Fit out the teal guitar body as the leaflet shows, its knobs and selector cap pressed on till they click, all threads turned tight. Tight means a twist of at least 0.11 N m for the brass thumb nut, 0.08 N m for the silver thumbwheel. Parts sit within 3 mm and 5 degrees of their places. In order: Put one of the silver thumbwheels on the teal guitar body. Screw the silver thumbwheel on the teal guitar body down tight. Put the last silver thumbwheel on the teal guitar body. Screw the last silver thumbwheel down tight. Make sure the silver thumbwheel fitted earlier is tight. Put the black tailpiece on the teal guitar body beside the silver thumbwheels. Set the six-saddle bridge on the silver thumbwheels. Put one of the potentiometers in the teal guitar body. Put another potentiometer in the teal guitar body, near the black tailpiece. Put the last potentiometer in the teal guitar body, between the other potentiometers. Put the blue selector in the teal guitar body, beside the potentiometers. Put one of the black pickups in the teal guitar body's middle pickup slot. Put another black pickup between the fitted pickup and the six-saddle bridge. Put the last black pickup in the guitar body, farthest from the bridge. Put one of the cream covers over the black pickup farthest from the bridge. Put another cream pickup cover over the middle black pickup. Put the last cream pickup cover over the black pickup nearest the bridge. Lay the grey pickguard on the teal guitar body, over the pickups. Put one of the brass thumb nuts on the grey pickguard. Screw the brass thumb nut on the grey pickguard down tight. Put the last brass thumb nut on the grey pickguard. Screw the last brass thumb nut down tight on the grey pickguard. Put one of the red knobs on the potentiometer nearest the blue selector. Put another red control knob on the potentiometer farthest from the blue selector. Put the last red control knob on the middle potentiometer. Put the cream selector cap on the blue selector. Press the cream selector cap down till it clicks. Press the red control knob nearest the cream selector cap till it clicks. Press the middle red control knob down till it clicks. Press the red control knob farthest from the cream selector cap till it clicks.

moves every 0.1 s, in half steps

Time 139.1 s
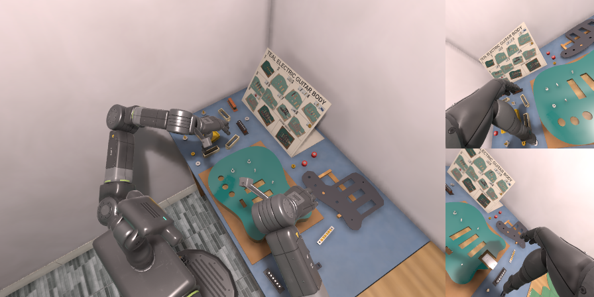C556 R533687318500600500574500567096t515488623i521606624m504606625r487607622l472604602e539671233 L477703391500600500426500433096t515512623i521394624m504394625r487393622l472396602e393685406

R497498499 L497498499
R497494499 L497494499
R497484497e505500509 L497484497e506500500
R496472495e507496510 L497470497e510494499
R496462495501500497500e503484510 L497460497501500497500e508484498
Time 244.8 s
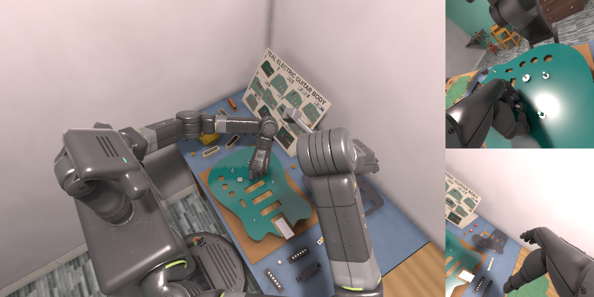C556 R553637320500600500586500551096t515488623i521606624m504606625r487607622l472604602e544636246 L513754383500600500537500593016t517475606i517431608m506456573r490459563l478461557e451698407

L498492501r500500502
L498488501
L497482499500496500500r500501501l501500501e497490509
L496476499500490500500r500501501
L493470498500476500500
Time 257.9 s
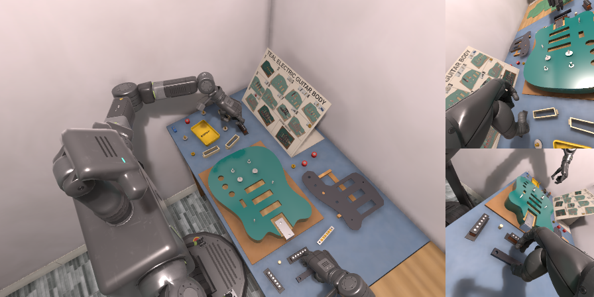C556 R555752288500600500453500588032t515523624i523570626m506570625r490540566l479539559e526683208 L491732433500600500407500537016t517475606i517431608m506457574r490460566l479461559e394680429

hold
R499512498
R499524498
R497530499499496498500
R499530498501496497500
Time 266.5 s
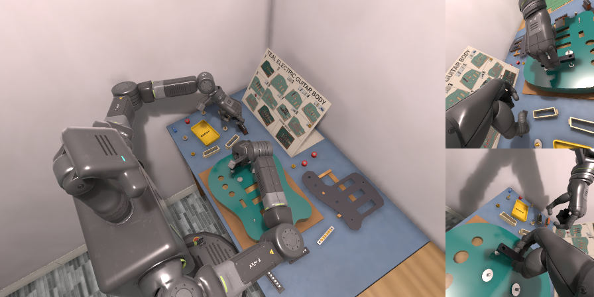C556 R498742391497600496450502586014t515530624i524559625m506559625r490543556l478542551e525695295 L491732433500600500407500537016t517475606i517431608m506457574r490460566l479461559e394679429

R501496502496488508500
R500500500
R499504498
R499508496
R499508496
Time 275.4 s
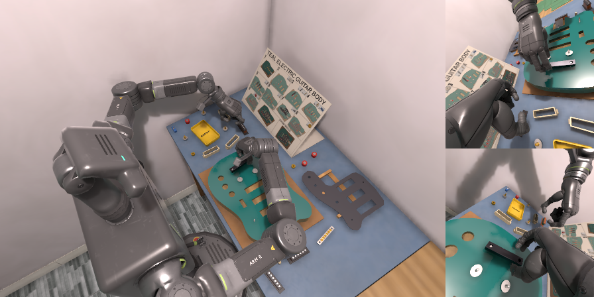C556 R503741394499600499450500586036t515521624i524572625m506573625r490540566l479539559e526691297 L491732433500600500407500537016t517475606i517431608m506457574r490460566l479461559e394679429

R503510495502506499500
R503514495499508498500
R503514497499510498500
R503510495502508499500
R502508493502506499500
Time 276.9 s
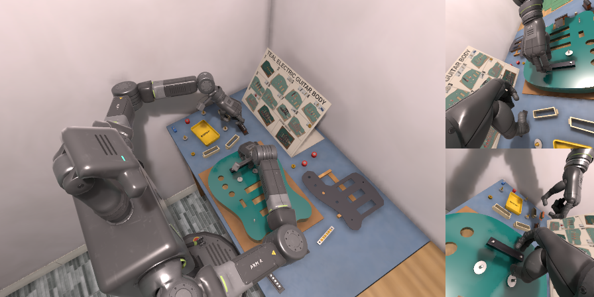C556 R505746392500600500457500590036t515521624i524572625m506573625r490540566l479539559e527694294 L491732433500600500407500537016t517475606i517431608m506457574r490460566l479461559e394679429

R501498496
hold
hold
R503484495t500502500i500498500m500497500
R507470489i500500501m500499499
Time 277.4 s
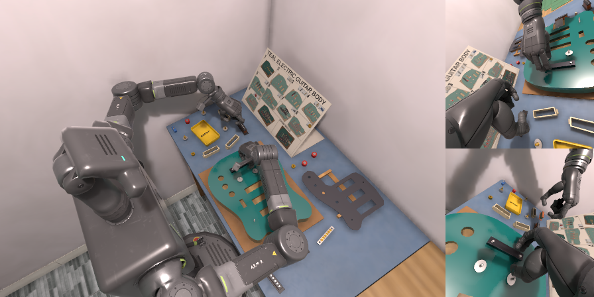C556 R506745391500600500457500590036t515521624i524572625m506572625r490540566l479539559e527694293 L491732433500600500407500537016t517475606i517431608m506457574r490460566l479461559e394679429

R522466476500498500500t500506500i500498500m500497499r500500499l500500499
R535472459500496500500t500503500i500497500m500497500r500500501l500500501
R553478441500494500500i500498499m500498500r499500500l500500499
R567484428500492500500i500498500m500500501r500500501l500500501e533488437
R577492419500490500500t500501500m500499500e533488431
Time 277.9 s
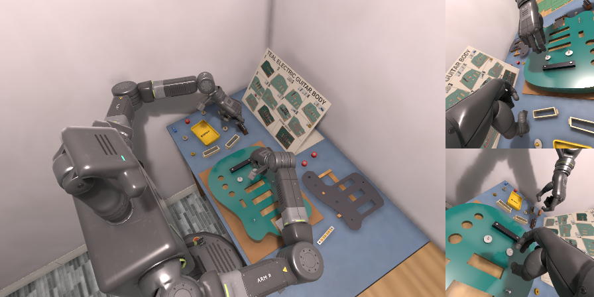C556 R519738378501600501452500588029t515525624i524569625m506569625r490540566l479539559e534691282 L491732433500600500407500537016t517475606i517431608m506457574r490460566l479461559e394679429

R582496415500490500500t500506499i500497500m500498499r500500498l500500499
R582502413498490501500t500500501i499500500m500499500r500501500l501500500
R582504413498490501500i500501500r500500501
R583508413500490500500i500501500r500500501l500500501
R583508413500490500500
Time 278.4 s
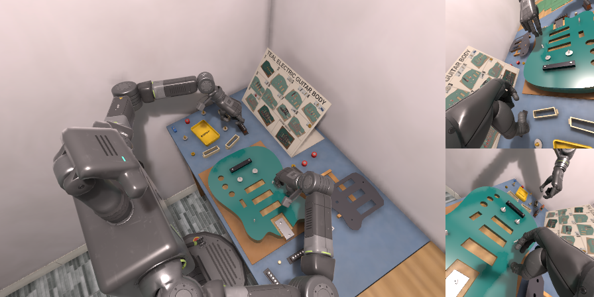C556 R542740355500600501444500583028t515526625i524568625m506568625r490540566l479539560e539690263 L491732433500600500407500537016t517475606i517431608m506457574r490460566l479461559e394679429

R585510410498490501500e508490451
R583512413498490501500e506488458
R582514415500490500500e504488467
R582516415500490500500e501494477
R577518419500490500500e500496485
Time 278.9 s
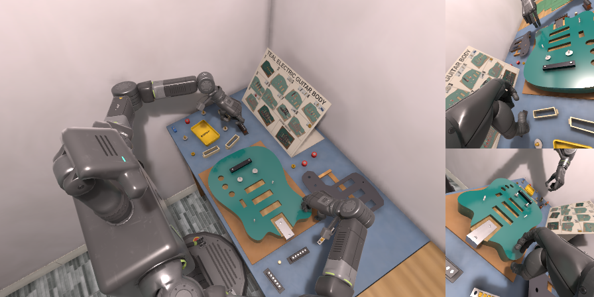C556 R564744332500600500437500578028t515525625i524568625m506568625r490540566l478539560e540688252 L491732433500600500407500537016t517475606i517431608m506457574r490460566l479461559e394679429

R569522426500490500500e501498496
R555526441499492498500e502498506
R542526455
R525524473499498498500
R510522486500498500500
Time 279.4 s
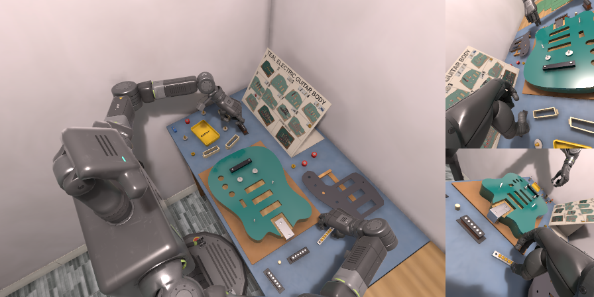C556 R576751320500600501433500574028t515525625i524568625m506568625r490540566l478539560e540688252 L491732433500600500407500537016t517475606i517431608m506457574r490460566l479461559e394679429

R501514496
hold
hold
hold
R499510498
R499522498
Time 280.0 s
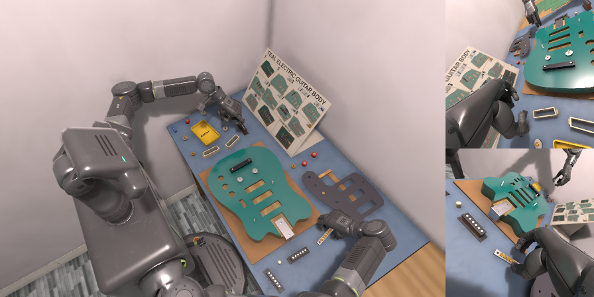C556 R576753319500600500433500574028t515525625i524568625m506568625r490540566l478539560e540689253 L491732433500600500407500537016t517475606i517431608m506457574r490460566l479461559e394679429

R499530496497498499500
R499528498
R499526498
R499524498
R499518498
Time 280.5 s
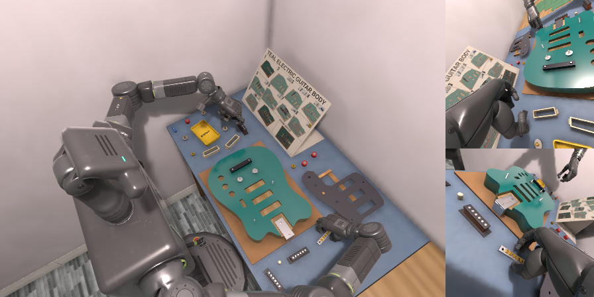C556 R576760319500600499432501574028t515525625i524568625m506568625r490540566l478539560e539692257 L491732433500600500407500537016t517475606i517431608m506457574r490460566l479461559e394679429

R499510496
R499504496
R497500499
hold
Rt500500499
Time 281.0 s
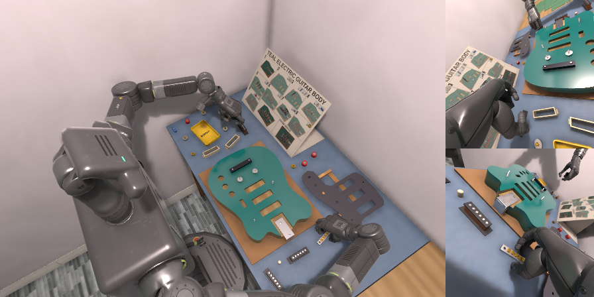C556 R576763319500600499432501574028t515526624i524568625m506568625r490540566l478539560e538692258 L491732433500600500407500537016t517475606i517431608m506457574r490460566l479461559e394679429

Rt500500499
R499498498
Rt500504500i500496500m500495500
hold
Ri500496500m500495500
Rt500504500i500496500m500495500
Ri500496500m500495500
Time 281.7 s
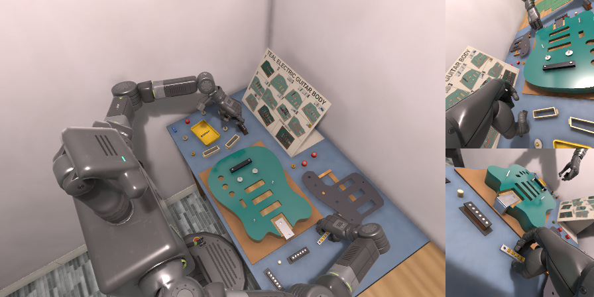C556 R576763319500600499432501574019t515529624i524564625m506563625r490540566l478539560e538692258 L491732433500600500407500537016t517475606i517431608m506457574r490460566l479461559e394679429

Rt500503500i500496500m500495500
Rt500503500i500495500m500495500
Rt500504500i500495500m500499500
Rt500499500i500495500
Rt500502499i500499499m500498499
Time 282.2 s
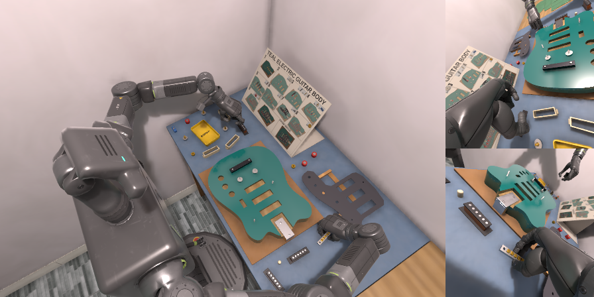C556 R576763319500600499432501574012t515532625i524558626m506558626r490540566l478539560e538692258 L491732433500600500407500537016t517475606i517431608m506457574r490460566l479461559e394679429

Rt500507498i499498499m500495498r500500499l501500498
Rt501513496i499497498m500494497r500500497l501500497
R499490498i499496499m500494498
R497472499r500500497l501500497
R491452505i499495498m499494498r500500497
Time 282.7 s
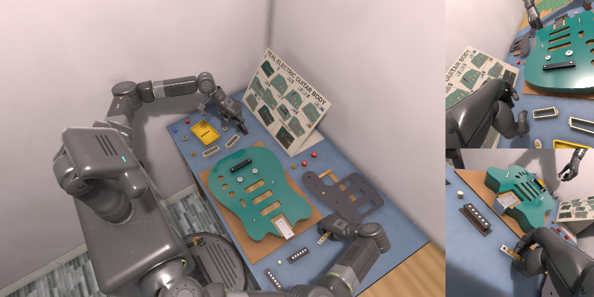C556 R576762319500600499432501574010t515533624i524558625m507558625r490540563l479539557e539692257 L491732433500600500407500537016t517475606i517431608m506457574r490460566l479461559e394679429

R481438512l501500498
R461432529500502500500r500500497l500500498e509480470
R440436548500506500500e507482475
R421448563501508502500m500494497r500501497l500500498e503492489
R408460573501508502500e499500504
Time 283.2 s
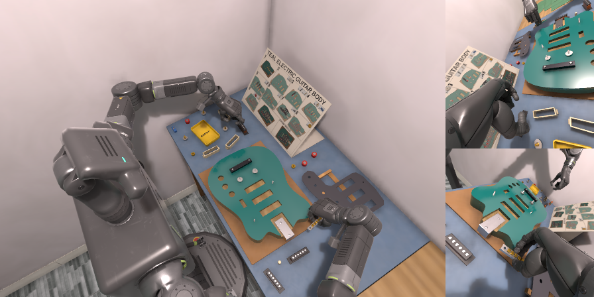C556 R564745330501600499435501576010t516533624i523558625m506557626r490540559l479539554e540688250 L491732433500600500407500537016t517475606i517431608m506457574r490460566l479461559e394679429

R403470579501508502500r500501498l500501498e499504517
R402476581502508499500
R401482580502510499500
R401484580501510502500r499501499l500501499
R401490580501508502500
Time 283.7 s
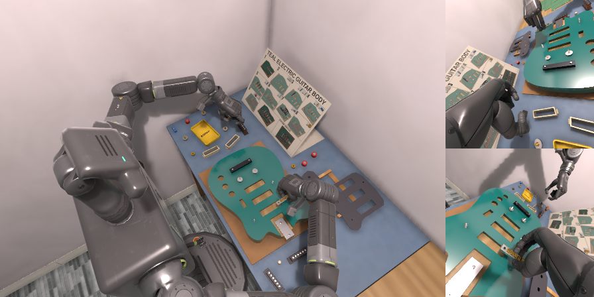C556 R540740349501600499441501581010t516533624i523558625m506557625r490541557l479540552e540690259 L491732433500600500407500537016t517475606i517431608m506457574r490460566l479461559e394679429

R400492582502508499500e491504566
R403494577502510499500r500501499l500501499
R406496574503510501500
R419502563501508502500
R433504553500506500500
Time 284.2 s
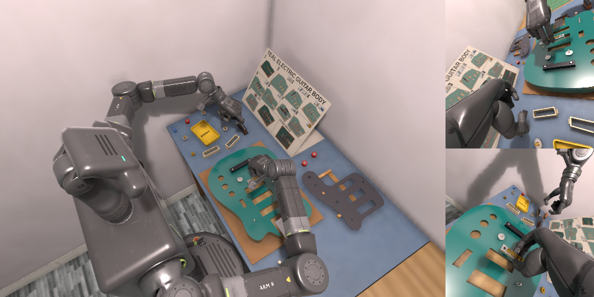C556 R513739373500600499448500585010t516533624i523558625m506557625r490542556l478542551e536692277 L491732433500600500407500537016t517475606i517431608m506457574r490460566l479461559e394679429

R451506539
R467510523502502499500
R484510509
hold
R499498498
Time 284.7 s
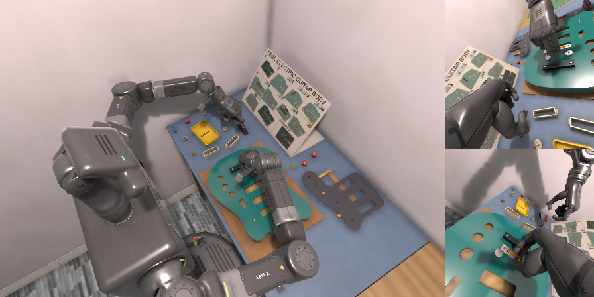C556 R505742379500600500450500586010t516533624i523558625m506557625r490542556l478542551e532694283 L491732433500600500407500537016t517475606i517431608m506457574r490460566l479461559e394679429

hold
hold
R501502497499496498500
R501506497499492498500
R499506498
R499506498
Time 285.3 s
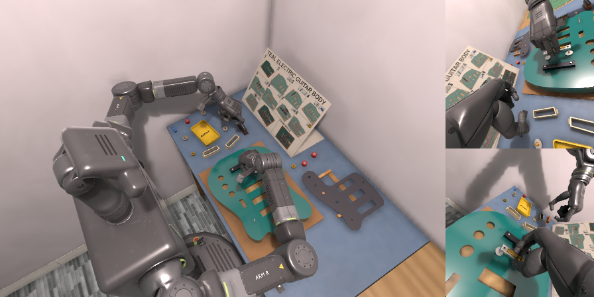C556 R505743379501600500447501585010t516533624i523558625m506557625r490542556l478542551e532694284 L491732433500600500407500537016t517475606i517431608m506457574r490460566l479461559e394679429

R499504498
R499504496
R499504496
R501506496
R499502498
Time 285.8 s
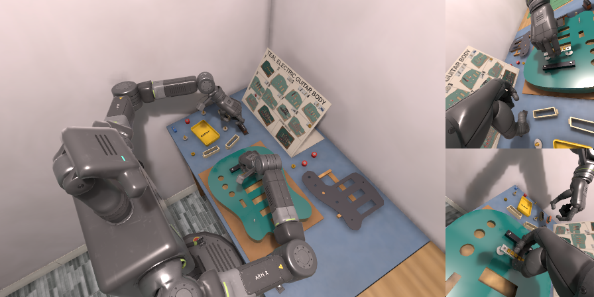C556 R505745379501600500447501585010t516533624i523558625m506557625r490542556l478542551e532695284 L491732433500600500407500537016t517475606i517431608m506457574r490460566l479461559e394679429

hold
hold
hold
R499500496
R499504498
R499506498
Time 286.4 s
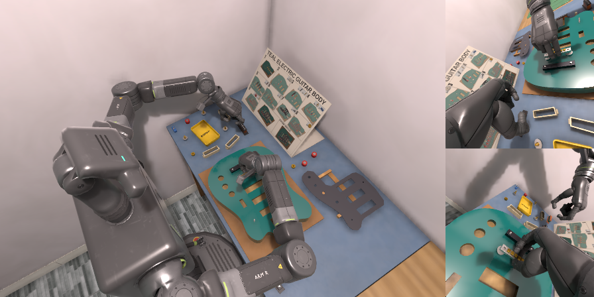C556 R505746380501600500447501585010t516533624i523558625m506557625r490542556l478542551e531695284 L491732433500600500407500537016t517475606i517431608m506457574r490460566l479461559e394679429

R499506498
R501506496
R501504496t500510497i500496499m499493497r500501500
R499502498
R499500498
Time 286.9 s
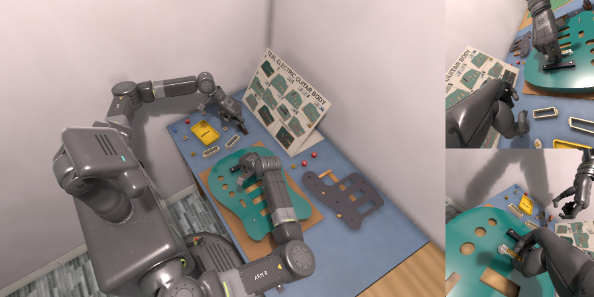C556 R505748380501600500447501585010t516533624i524558625m506557625r490543556l478542551e531696284 L491732433500600500407500537016t517475606i517431608m506457574r490460566l479461559e394679429

hold
hold
Lt500501501i500499502
Lt500506509i498492511
Lt500519517i497478517
Lt499530516i498470514
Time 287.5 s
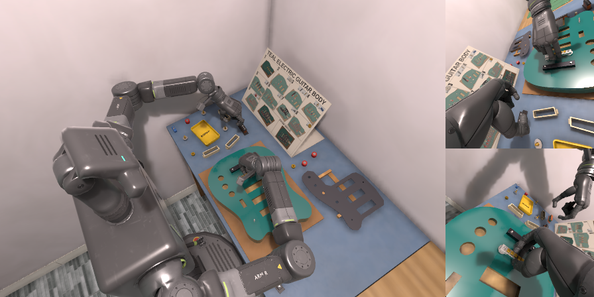C556 R505748379501600500447501585010t516533624i524558625m506557625r490543556l478542551e531696284 L491732433500600500407500537027t517481615i515422619m506457574r490460566l479461559e394679429

Lt501530508i501476505
Lt498520500i501485498
hold
Li500494498
hold
